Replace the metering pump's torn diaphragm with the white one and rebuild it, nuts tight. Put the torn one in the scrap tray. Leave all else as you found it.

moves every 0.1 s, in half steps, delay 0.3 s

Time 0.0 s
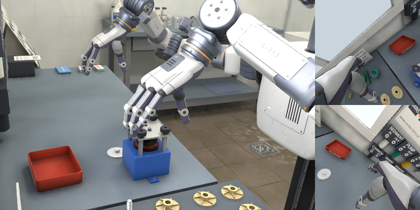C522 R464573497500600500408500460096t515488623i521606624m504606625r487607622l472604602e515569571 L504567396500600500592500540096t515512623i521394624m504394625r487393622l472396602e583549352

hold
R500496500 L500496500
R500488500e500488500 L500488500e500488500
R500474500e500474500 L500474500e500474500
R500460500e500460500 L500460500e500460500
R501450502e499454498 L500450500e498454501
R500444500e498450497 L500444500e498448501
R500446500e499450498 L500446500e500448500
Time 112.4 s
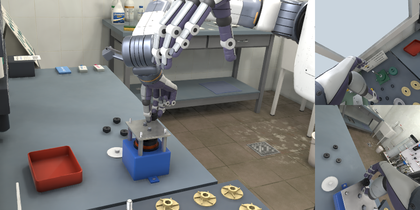C522 R502590456500600500555500583029t515525624i523568626m506568625r490541565l479539559e512519506 L515527369500600500592500540096t515512623i521394624m504394625r487393622l472396602e595509326

R499500503498618501500e518506580
R501500504498618501500
R501500502498618501500
R501500502498618501500e541498600
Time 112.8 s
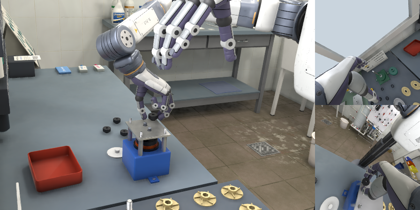C522 R502590456500600500599500515029t515525624i523568626m506568625r490540566l479539559e513522515 L515527369500600500592500540096t515512623i521394624m504394625r487393622l472396602e595509325

R501500502498620501500
R503498501498618501500
R504500502498612501500
R503498501498596501500e544480557
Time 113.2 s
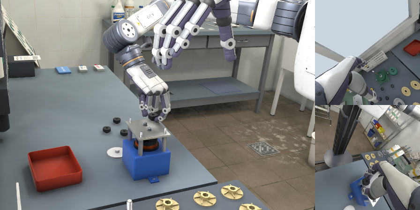C522 R501590456500600501578501437029t515525624i523568626m506568625r490540566l479539559e519522533 L515527369500600500592500540096t515512623i521394624m504394625r487393622l472396602e595509325

R503498498498558501500
hold
hold
R500502500500500500500
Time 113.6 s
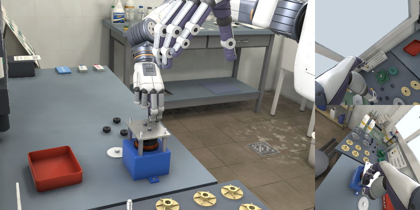C522 R502590457500600501517501401029t515525624i523568626m506568625r490540566l479539559e529520549 L516527370500600500592500540096t515512623i521394624m504394625r487393622l472396602e595509325

R501502502
Rt500501500i500498500m500499500
R501500502500498500500t500505500i500495500m500496500
R498500501i500495500m500496500
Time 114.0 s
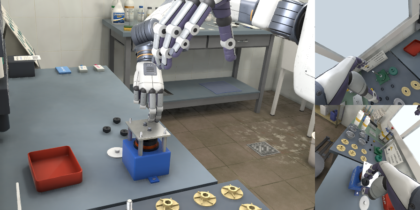C522 R502590456500600500512500401029t515525624i523568626m506568625r490540566l479539559e530519550 L515527369500600500592500540096t515512623i521394624m504394625r487393622l472396602e595509326

R498500501500496500500t500504500i500494500m500495500
R498502501500496500500t500504500i500499500m500501500
R499502503500484500500m500501500
R499500503500470500500t500503499i500495499m500497499
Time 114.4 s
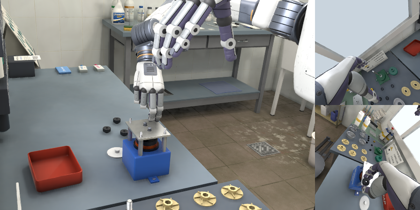C522 R502590457500600500513500401021t515529624i524565626m507565625r490540566l479539559e530519550 L516527369500600500592500540096t515512623i521394624m504394625r487393622l472396602e595509326

R498502501501440502500t501510497i499489497m499491497r500500498l500500498
R497502499503410501500t502518493i498485495m499487495r500500497
R498502501502388499500t502519493i497485495m499487495l501500497
R498500501499380498500r500500497
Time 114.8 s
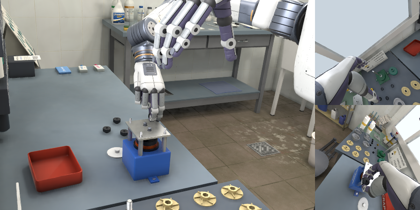C522 R502590457500600500528500404019t515531624i524565626m506566625r490540566l479539559e529520549 L516527369500600500592500540096t515512623i521394624m504394625r487393622l472396602e595509326

R498500501500380500500m500490496r500500497l501501498
R498500501500380500500r500500497l500500498e460494399
R498500501502382499500r500500497l500500498
R498500501503380501500
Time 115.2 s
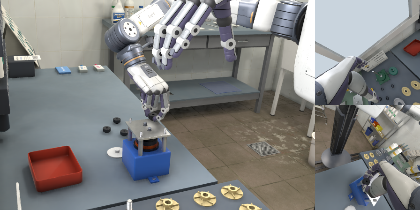C522 R502590457500600499587500451016t515532624i523563626m505563625r490540562l479539556e520522535 L515527369500600500592500540096t515512623i521394624m504394625r487393622l472396602e595509326

R500500500501380502500r500501497l500501498
R500500500500382500500e491474436
R500500500500380500500e495460443
R500500500501380502500t502520493i499488496r499501499l500501499e502442453
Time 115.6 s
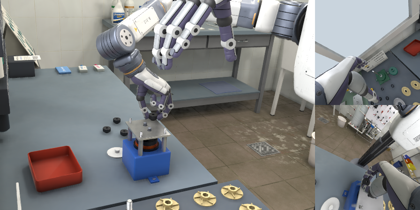C522 R502590456499600500595501531017t515532624i523563626m506563625r491540559l479540554e514521516 L516527369500600500592500540096t515512623i521394624m504394625r487393622l472396602e595510326

R500500500501380502500e506446469
R500498500502380499500
R500500500502382499500r500502499l500501499
R500500500500382500500e509472523
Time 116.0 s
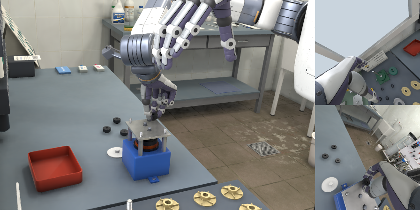C522 R502590456499600499540501592016t514531624i524562625m506563625r490541557l479541552e513514505 L516527369500600500592500540096t515512623i521394624m504394625r487393622l472396602e595509326

R501500502500380500500
R501500502500382500500e512488560
R501500502500382500500
R501500502500380500500e523504598
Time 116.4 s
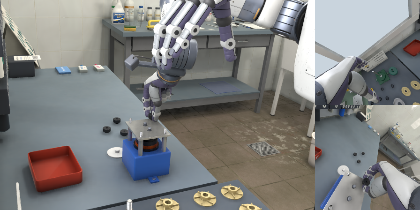C522 R502590456500600499459501591016t514531624i525561625m506563625r490543556l478542551e514507505 L515527369500600500592500540096t515512623i521394624m504394625r487393622l472396602e595509326

R501500502500382500500e531522617
R501500502500382500500
R502500503499384498500
R502500503499384498500
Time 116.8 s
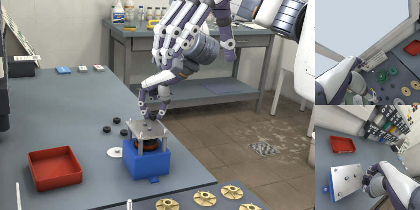C522 R502590456501600500405500531016t515531624i525562625m506563625r490543556l478542551e517505520 L515527369500600500592500540096t515512623i521394624m504394625r487393622l472396602e595509325

R499498503498410501500
R499498503497452502500
hold
hold
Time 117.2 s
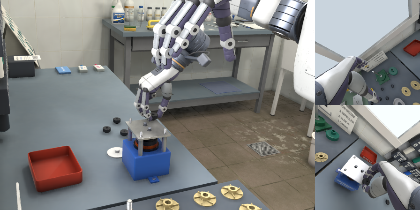C522 R502590456501600502412501452016t515532624i525562626m506563625r490543556l478542551e527510543 L515527369500600500592500540096t515512623i521394624m504394625r487393622l472396602e595509325

hold
R498500501499504498500t502515495i497490497m500493497
R498500501499508498500t501505499i499497499m500498499e498512501
R498500501500524500500t500499500i500501500m500501500e492524498
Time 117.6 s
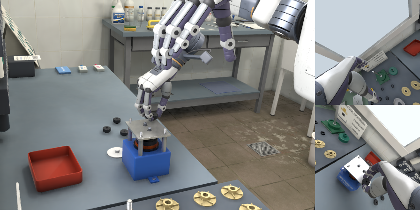C522 R502590456499600501419500442016t515532624i525562626m506563625r490543556l478542551e530511548 L515527369500600500592500540096t515512623i521394624m504394625r487393622l472396602e595509325

R499500503500544500500t500497500i501503500m500503500e483530485
R498500501502574499500t500496500i500505500m500505500
R499500498502602499500m500504500
R499500496500616500500m500501500
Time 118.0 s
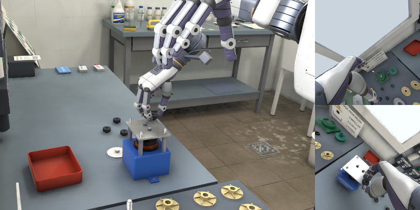C522 R502590456500600500413500451020t515530624i525564626m506564625r490543556l478542551e529513548 L516527369500600500592500540096t515512623i521394624m504394625r487393622l472396602e595509326

R499500496500620500500i500502500m500501500r500499502l500500502e449492385
R499500498500620500500t500499500r500498506l501498505
R500500500503620501500t500498500i499500499r500499504l501497505e469496393
R502502499502620499500r500497504l501498505e480482403
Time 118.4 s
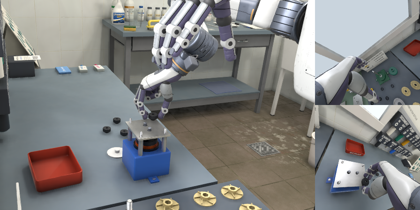C522 R502590456501600499402501518027t514527624i525568626m506568625r490543556l478542551e520516534 L515527369500600500592500540096t515512623i521394624m504394625r487393622l472396602e595509326

R499500498502620499500i499500500r500498504l500500503e490464410
R497498499502620499500l500500502
R499498498500620500500l500500502
R500500500500620500500r500501502
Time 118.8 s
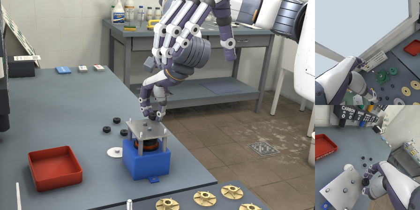C522 R502590456500600499448501585029t514525624i524568625m506569625r490540562l479539557e514514514 L515527370500600500592500540096t515512623i521394624m504394625r487393622l472396602e595509326

R498500501500620500500
R497500502500620500500
R498500501500618500500
R498500501500618500500e505514543
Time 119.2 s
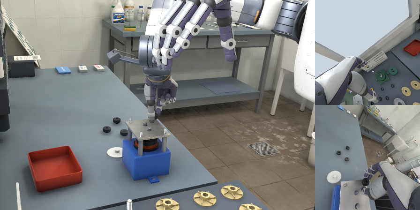C522 R502590456500600500529500596030t514525624i523569625m506569625r490540565l478539559e513515505 L515527369500600500592500540096t515512623i521394624m504394625r487393622l472396602e595509325

R499500503500618500500
R499500503498620501500
R502502503498620501500
R502500503498618501500e528500592
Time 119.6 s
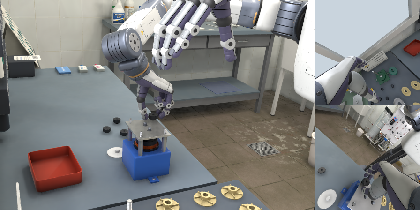C522 R502590456500600500590500543030t514525624i523569625m506569625r490540566l478539559e513519510 L515527369500600500592500540096t515512623i521394624m504394625r487393622l472396602e595509325

R501500502498620501500
R501500502498620501500
R503500501498618501500
R503500501498612501500
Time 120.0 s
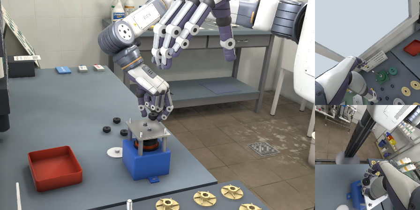C522 R502590457499600501593501462030t514525624i523569625m506569625r490540566l478539559e517521526 L515527370500600500592500540096t515512623i521394624m504394625r487393622l472396602e595509326

R503498501498606501500e549480568
R503498501498576501500
R503498498497536499500
R501500497498508501500
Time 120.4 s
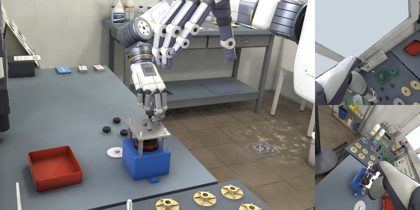C522 R502590457500600501536501407030t514525624i523569625m506569625r490540566l478539559e526520544 L515527370500600500592500540096t515512623i521394624m504394625r487393622l472396602e595509326

hold
hold
R501500502500498500500t501507500i500495500m500496500
R502500503500496500500t501509500
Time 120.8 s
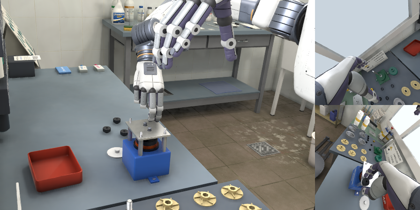C522 R502590457500600500512500401030t514525624i523569625m506569625r490540566l478539559e530517550 L516527369500600500592500540096t515512623i521394624m504394625r487393622l472396602e595510326

R501500502500496500500t500503500i500495500m500496500
R498502501500492500500t500503500i500499499m501500500
R498502501500480500500t500503499i500496499m500498499
R498500501500460500500t501512497i499493498m500494498r500500498l500500498
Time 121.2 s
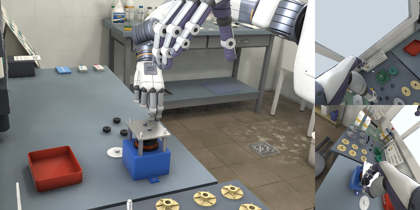C522 R502590457500600500514500401020t515531624i524566626m506566625r490540566l478539559e530518550 L516527369500600500592500540096t515512623i521394624m504394625r487393622l472396602e595510326

R498500501502428499500t502519493i498488497m499490496r500500497l501500497
R500502500502398499500t502519493i498487496m500489496r500500497
R499500498500384500500i498486496m500489496r500500497l501501498
R500500500500380500500r500500497l500500498
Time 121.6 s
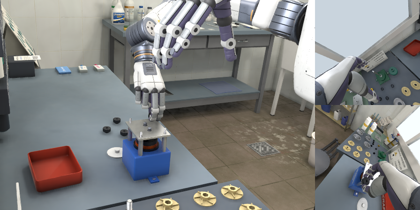C522 R502590457499600500533500406018t515533624i524565625m506566625r490540565l478540558e529519548 L516527369500600500592500540096t515512623i521394624m504394625r487393622l472396602e595510326

R501500502500378500500t502519493i498488496r500500497l500500498e456498399
R501500502500378500500r500500497l500500498
R500500500503380501500
R500500500503380501500t503520493i499489497r500501497l500501498
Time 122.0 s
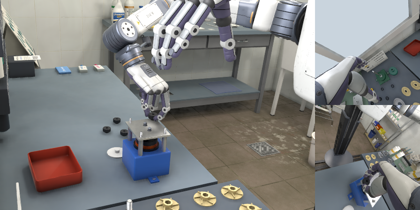C522 R502590457499600500591500458017t515533624i524564625m506564625r490540561l479540555e519521533 L515527369500600500592500540096t515512623i521394624m504394625r487393622l472396602e595509326

R500500500501380502500e487484427
R501500502500380500500e494468441
R501500502500382500500r499501499l500501498e499458452
R501500502502380499500
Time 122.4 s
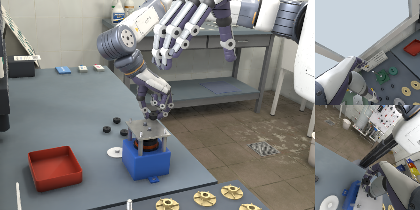C522 R501590456500600499592501539017t515532624i524563625m506564625r490541558l479541553e513520514 L515527369500600500592500540096t515512623i521394624m504394625r487393622l472396602e595509326

R501500502502380499500
R501500502500382500500m500492497r500502499e505472504
R499500503500382500500
R499500503500382500500
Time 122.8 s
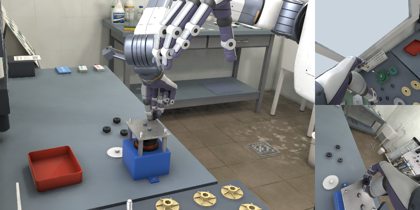C522 R502590456500600499532500595017t515532624i524563625m506563624r490542556l478542551e513514505 L516527369500600500592500540096t515512623i521394624m504394625r487393622l472396602e595509326

R499502503500380500500
R499502503498380501500
R499500503498380501500
R499502503499382498500
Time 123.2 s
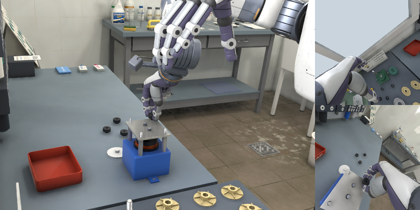C522 R502590456501600500452500588017t515531624i524562625m506563625r490543556l478542551e514509507 L516527369500600500592500540096t515512623i521394624m504394625r487393622l472396602e595509325

R501502502499382498500e537520622
R501502502499382498500e548544634
R499502503497382499500
R499500503497388499500
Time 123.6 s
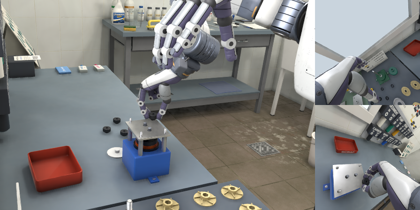C522 R502590456501600501403500524017t515531624i524563625m506563625r490543556l478542551e518506522 L516527369500600500592500540096t515512623i521394624m504394625r487393622l472396602e595509325

R499500503496424501500
hold
R500502500497494499500
hold
